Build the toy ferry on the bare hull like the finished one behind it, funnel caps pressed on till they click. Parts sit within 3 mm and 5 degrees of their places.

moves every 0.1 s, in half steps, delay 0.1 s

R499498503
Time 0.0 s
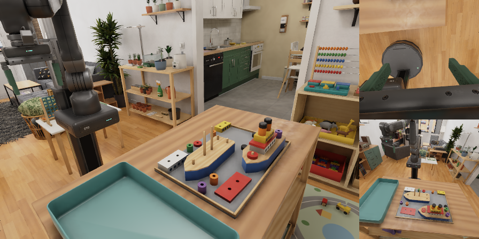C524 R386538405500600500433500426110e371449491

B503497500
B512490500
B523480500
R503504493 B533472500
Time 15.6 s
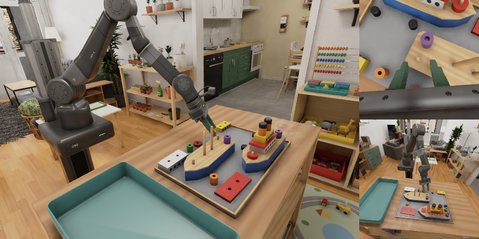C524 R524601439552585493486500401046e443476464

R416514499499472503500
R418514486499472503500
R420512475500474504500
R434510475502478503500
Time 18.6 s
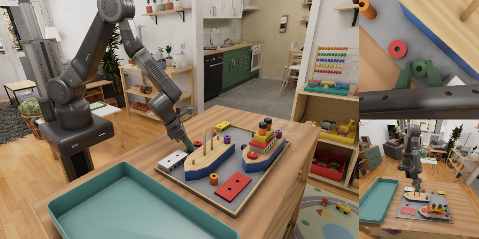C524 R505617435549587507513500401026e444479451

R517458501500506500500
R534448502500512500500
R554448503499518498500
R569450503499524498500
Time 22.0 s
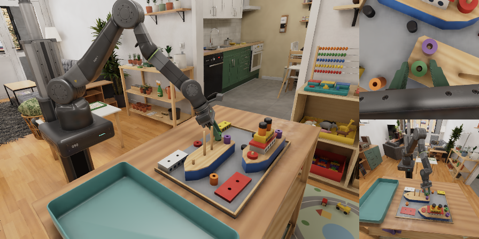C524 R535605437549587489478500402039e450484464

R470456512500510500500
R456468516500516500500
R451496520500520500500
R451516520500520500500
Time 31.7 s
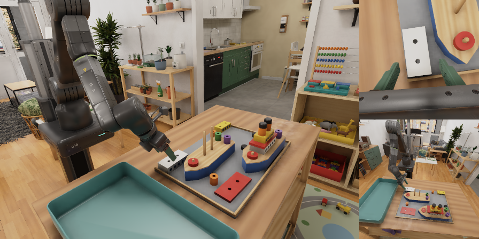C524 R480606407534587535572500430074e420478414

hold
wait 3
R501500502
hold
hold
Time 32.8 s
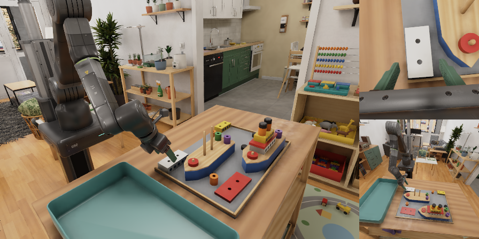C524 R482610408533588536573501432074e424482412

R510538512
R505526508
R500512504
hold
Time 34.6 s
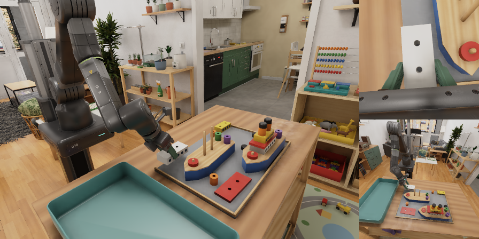C524 R484603410533587536573500432056e420475418

R507408500
R517410501500498500500
R540420503
R566434503
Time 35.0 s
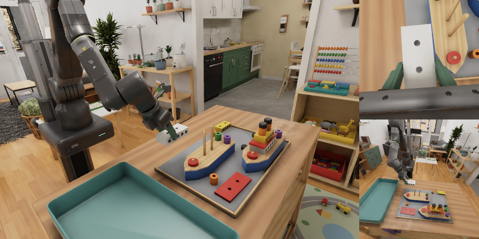C524 R487583410533587536573500432056e414467425

R588454503500498500500
R599474506501496497500
R600490505
R589500502
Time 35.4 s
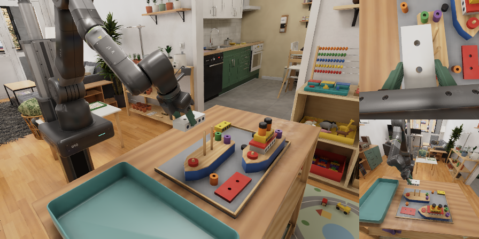C524 R507575411532587537575500434056e424473426

R557512504500500500500
R525522503
R506516501
hold
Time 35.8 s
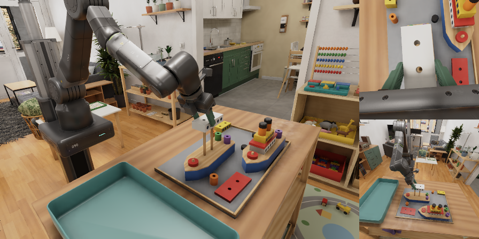C524 R518578411532587537575501434056e430478424

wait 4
R497498499
hold
hold
hold
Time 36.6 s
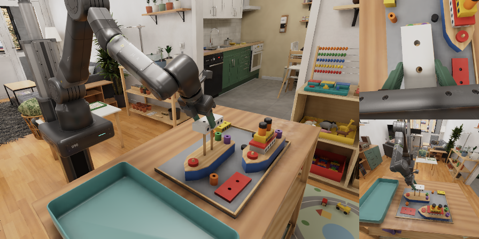C524 R518579411532587537575500434056e430478424

R497502499501498497500
R497510499
R497514499
R498514501
R498522501
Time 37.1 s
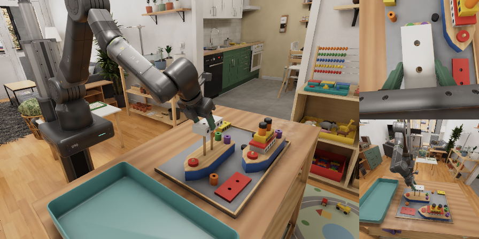C524 R518581411533587537575500434056e431479423

R497532499
R497542499
R498550501
R498556501
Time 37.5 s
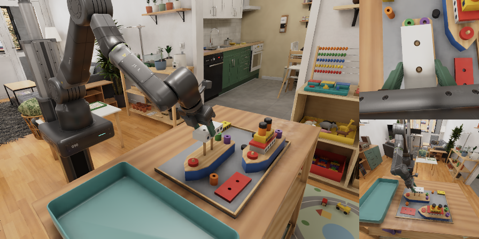C524 R518590411533587537576500434056e434484421

R498554501
R498552501
R498546501
R498534501
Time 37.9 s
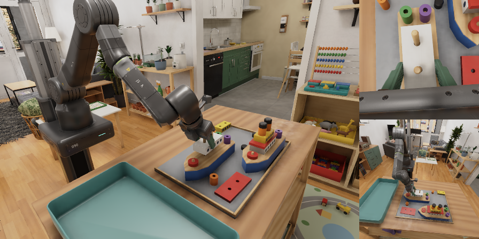C524 R518602411533587537576500434056e438490418

R497522499
hold
R498500501
hold
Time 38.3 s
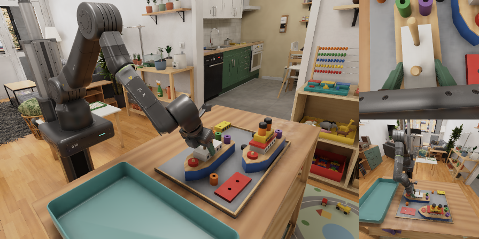C524 R518606411533587537575500434056e439492417

hold
R498498501500500500511
hold
hold
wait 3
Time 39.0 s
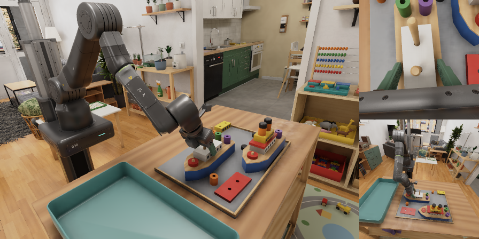C524 R518606411533587537575500434067e439492417

R498492501
R498478501
R496460493
R493444481
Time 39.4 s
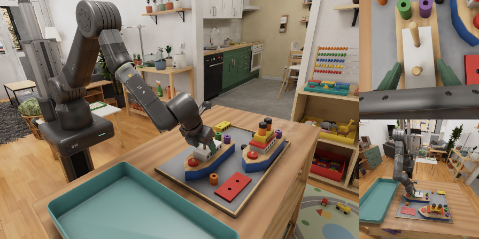C524 R518602410533587537575500434067e437489418

R485450462502502499503
R478470436502504499500
R478490417502504499500
R487498409502504499500
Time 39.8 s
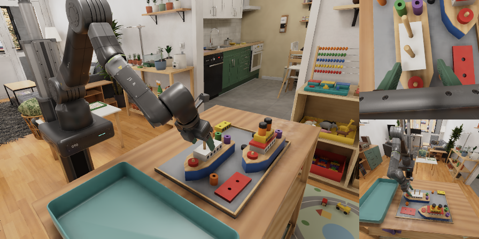C524 R514595397534586537574500433070e432488413

R513502416502504499500
R547504432501504497500
R573508451501504497500
R585510467502504499500
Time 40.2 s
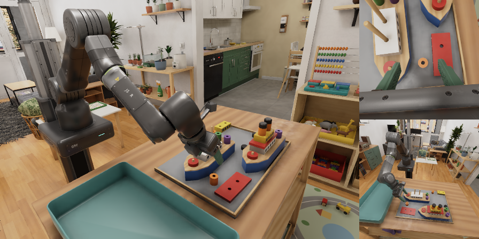C524 R523596381536585537572500431070e436501405

R577522479502504499500
R556542488501504497500
R531548492
R511540498
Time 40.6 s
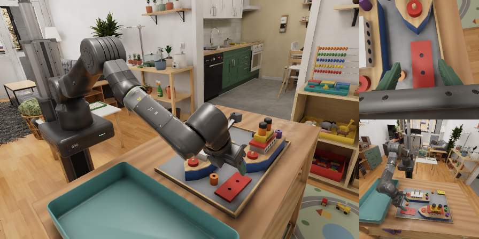C524 R536604377537585538570500429070e443518402

R501524502
hold
R498500501
hold
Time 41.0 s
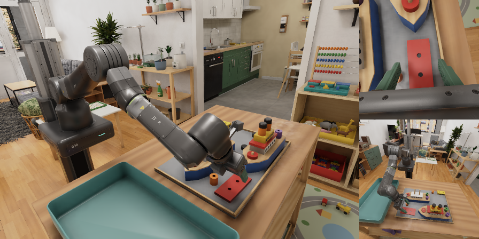C524 R536608377538585537570500429070e444520401

R498500501
hold
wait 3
R503514508
R509530513
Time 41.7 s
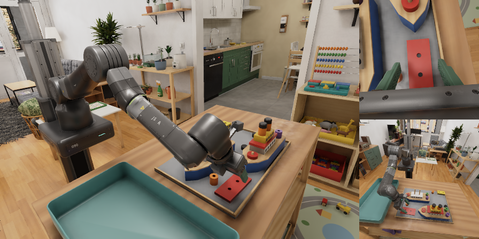C524 R536609378538585537570500429070e444521401

R512542516
R514544515
R511538514
R506524510
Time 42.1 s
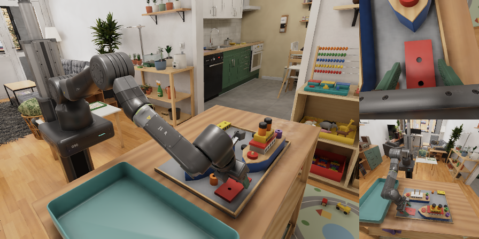C524 R540618381538585537570500429070e448527402

R502512506
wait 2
R498496501500500500460
R498498501500500500460
R498498501500500500460
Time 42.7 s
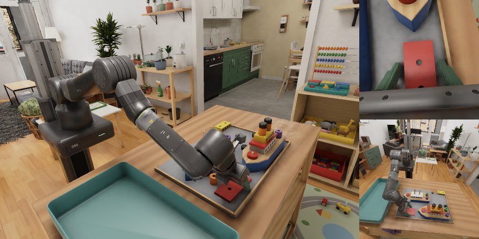C524 R540620382538585537570500429070e448528402

hold
hold
R498498501500500500460
R498494501500500500490
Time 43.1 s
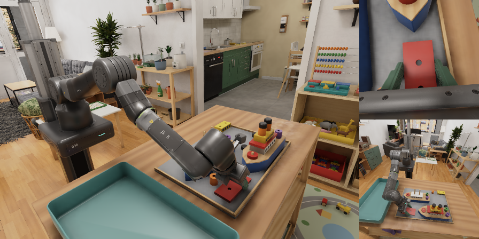C524 R540620382538585537570500429057e448529402

R498482501500500500490
R498464501500500500490
R498440501
R498422501
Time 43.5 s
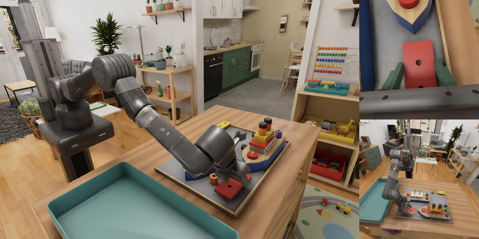C524 R540615382538585538570500429057e447524403

R495412503
R494410509
R487412525500498500500
R480420543
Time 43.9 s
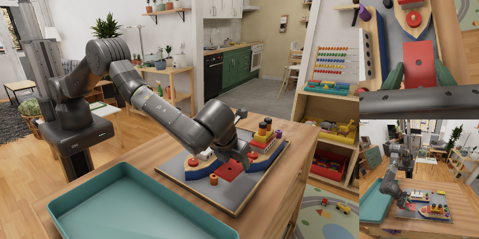C524 R539596383538585537570500429057e444510406

R470432564500496500500
R462446579500494500500
R458458586500494500500
R456466590500494500500
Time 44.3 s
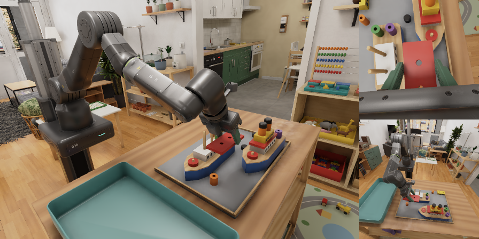C524 R533582398537585538572500431057e438491417

R456474587500494500500
R462484579
R476504551503496501500
R486518523
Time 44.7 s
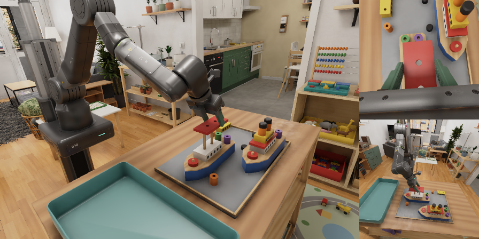C524 R524578416536585539575499434057e433480426

R494516506
hold
hold
hold
